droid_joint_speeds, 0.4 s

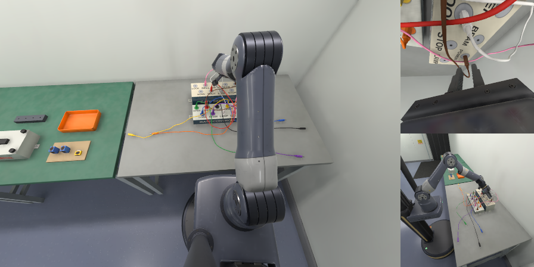R joints -8 54 69 -52 41 87, 708 -20 148, 49 -45 -75, 68 73 0, 23. Torso joints 531. Base. Camera 8 156 740, 49 1 -87, 3 -100 0

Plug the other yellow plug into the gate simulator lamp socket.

[-0.24, -0.20, -0.10, 0.75, 0.59, -0.21, 0.79, 0.000, 0.000, 0.000, 0.000]
